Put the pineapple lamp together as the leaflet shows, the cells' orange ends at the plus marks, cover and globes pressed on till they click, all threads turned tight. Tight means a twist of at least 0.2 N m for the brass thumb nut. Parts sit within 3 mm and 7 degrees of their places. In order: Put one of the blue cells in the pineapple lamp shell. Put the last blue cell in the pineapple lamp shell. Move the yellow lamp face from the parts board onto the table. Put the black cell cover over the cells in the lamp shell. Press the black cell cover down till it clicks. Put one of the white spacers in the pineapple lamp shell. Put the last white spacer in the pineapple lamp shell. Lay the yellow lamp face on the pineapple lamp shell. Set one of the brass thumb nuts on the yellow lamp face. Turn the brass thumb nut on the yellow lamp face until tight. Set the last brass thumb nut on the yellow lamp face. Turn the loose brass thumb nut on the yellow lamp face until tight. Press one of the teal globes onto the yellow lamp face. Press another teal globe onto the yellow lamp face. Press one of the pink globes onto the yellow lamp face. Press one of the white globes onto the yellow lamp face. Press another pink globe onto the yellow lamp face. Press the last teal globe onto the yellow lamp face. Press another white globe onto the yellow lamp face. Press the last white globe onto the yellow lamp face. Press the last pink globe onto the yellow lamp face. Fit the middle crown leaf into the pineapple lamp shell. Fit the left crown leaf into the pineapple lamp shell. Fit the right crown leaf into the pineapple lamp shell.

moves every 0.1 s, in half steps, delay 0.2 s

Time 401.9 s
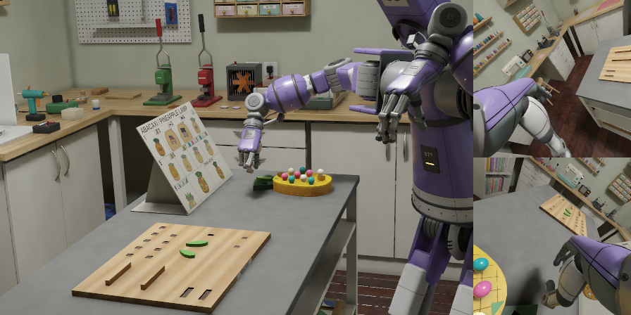C515 R505657788500600501468501405019t517523606i517571608m506543574r490541566e578584802 L576578582500600499580500559096t515512623i521394624m504394625r487393622e643581570

R453502369500484500500
R452500370500484500500
R452500370499484502500
R453500372499486502500
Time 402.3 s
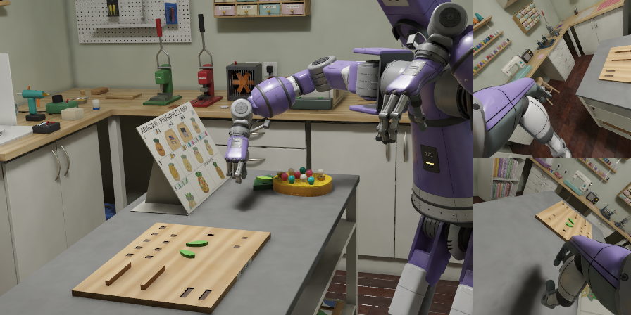C515 R495657761500600501478501402019t517523606i517571608m506543574r490540566e565581800 L576578582500600499580500560096t515512623i521394624m504394625r487393622e643580570

R453500369499486502500
R452500368499484502500
R453500372499484502500
R453498372500486500500
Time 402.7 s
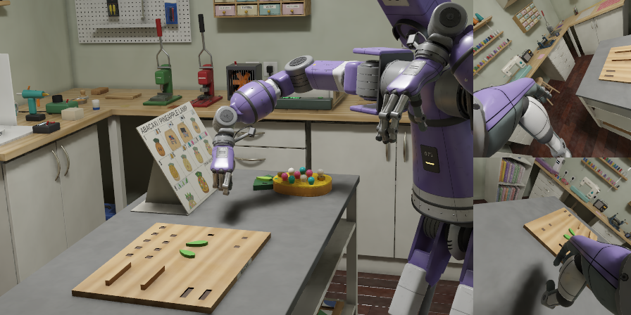C515 R485657734500600501489501401019t517523606i517571608m506543574r490540566e547580791 L576578582500600499580500560096t515512623i521394624m504394625r487393622e643580570

R453500372500486500500e413492403
R452500370499484502500e419494393
R452502373499484502500e431500387
R457510380500486500500
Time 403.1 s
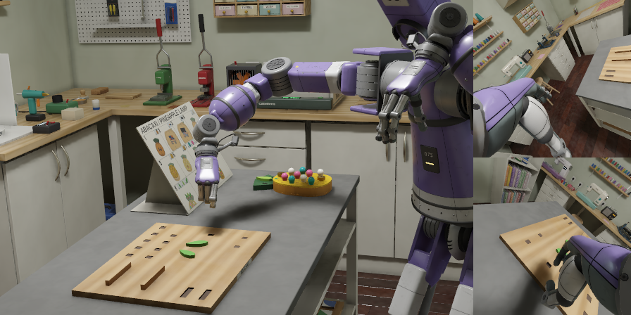C515 R475657708501600501499501400019t517523606i517571608m506543574r490540566e528578774 L576578582500600499580500560096t515512623i521394624m504394625r487393622e643580570

R460522392499488502500
R468534408499490502500
R479540440499494502500
R488542467502496501500e494542452
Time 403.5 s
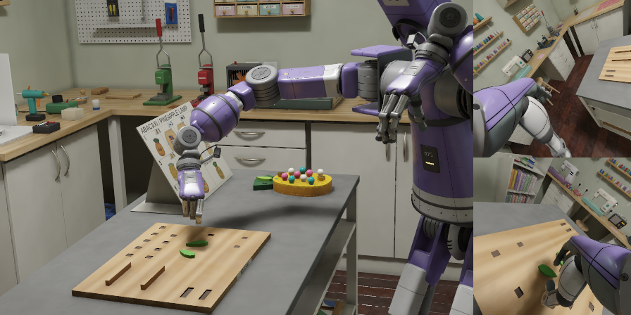C515 R466660684501600500510500400019t517523606i517571608m506543574r490540566e515581750 L576578582500600499580500560096t515512623i521394624m504394625r487393622e643580570

R493528492
R498512499
hold
hold
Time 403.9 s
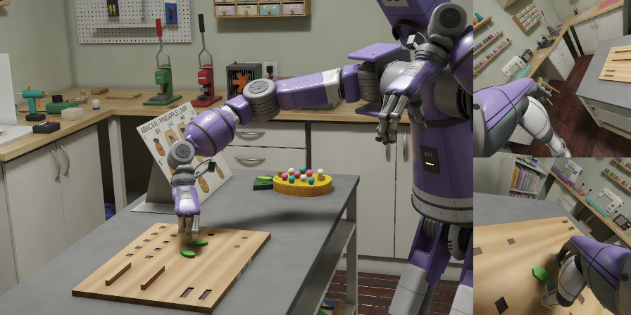C515 R464666678501600501512501401019t517523606i517571608m506543574r490540566e513589738 L576578582500600499580500559096t515512623i521394624m504394625r487393622e643581570

R504514501499500502500
R509528502497500500500
R508536503
R502532501
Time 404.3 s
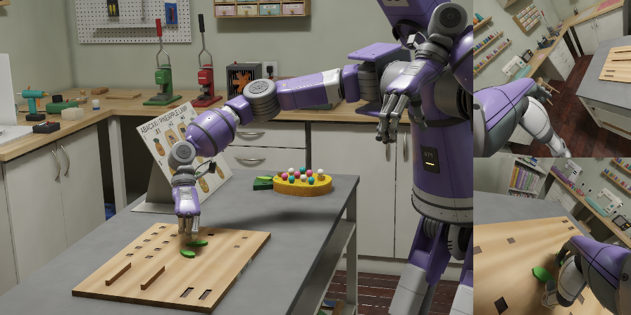C515 R464668678500600500512500401019t517523606i517571608m506543574r490540566e513589738 L576578582500600499580500559096t515512623i521394624m504394625r487393622e643580570

R500520500
R501508498
hold
hold
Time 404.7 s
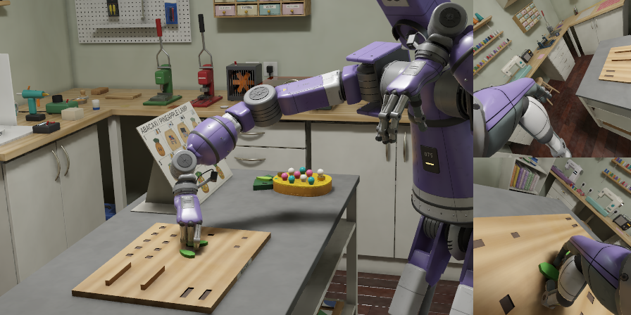C515 R465673678500600499512499401018t517523606i517570607m506543574r490540566e514593737 L576578582500600499580500560096t515512623i521394624m504394625r487393622e643581570

Rt501505500i501496501
hold
Ri500495500
Rt500502500i500495500
Ri500495500
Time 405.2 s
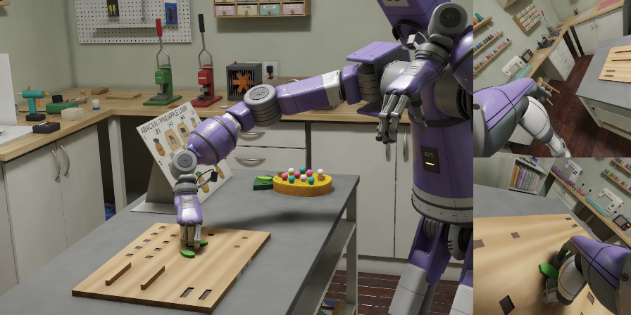C515 R465673678500600499512499401013t517527606i518567608m506543574r490540566e514593737 L576578582500600499580500560096t515512623i521394624m504394625r487393622e643581570

Rt500502500i500496500
Rt500501500i500500501
Rt500501499i500499499
Rt500503498i500496498m500500497r500500497
Rt500504498i501495498
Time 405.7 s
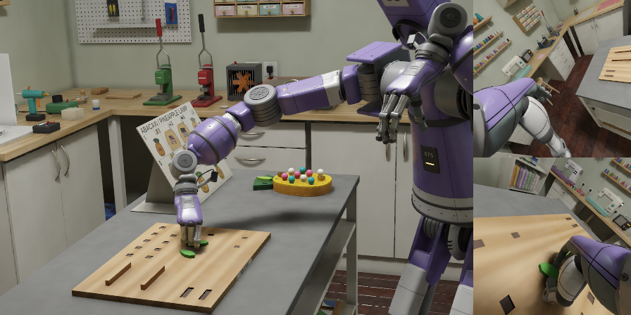C515 R465673678500600499512499401009t517529606i518563607m506543574r490540566e514593737 L576578582500600499580500560096t515512623i521394624m504394625r487393622e643581570

Rm500500497r500500497
Rt501505498i501493498m500500497r500500497
Rm500500497
Rm500500497r500500497
Rm500500497r500501497
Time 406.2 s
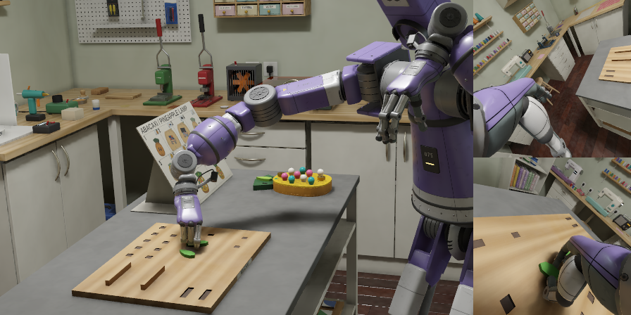C515 R465673678500600499512499401008t517530606i518563607m506544571r490540562e514593737 L576578582500600499580500560096t515512623i521394624m504394625r487393622e643580570

R500492500
R500470500m500500497r500501498
R507446511500504500500t500503498i501494497m500500497r500501498
R521428529500508500500t499501499i501496498m500501498
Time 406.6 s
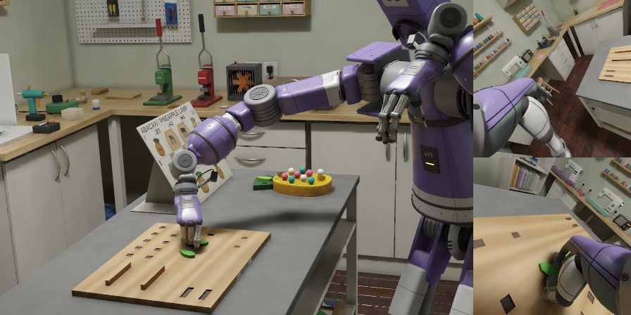C515 R465673678500600499512500401007t518530606i518562608m506544566r490541558e514592738 L576578582500600499580500560096t515512623i521394624m504394625r487393622e643581570

R539434557500516500500m500501500r500501500
R558452581500522500500m500500501r500500501
R573474598500526500500t500502498i501495498m500500501
R579488606500528497500t500503498
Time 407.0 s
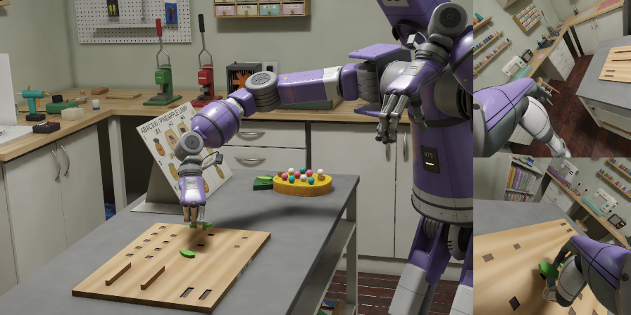C515 R469660684499600500506500400008t518530606i518562608m506544564r490542557e516583752 L576578582500600500580500559096t515512623i521394624m504394625r487393622e643580570

R579496606500528497500t500504498i501494497m500501499r500501499
R580500612500528497500i501493497
R575500615500524500500
R570500621500520500500t500505498m500500499
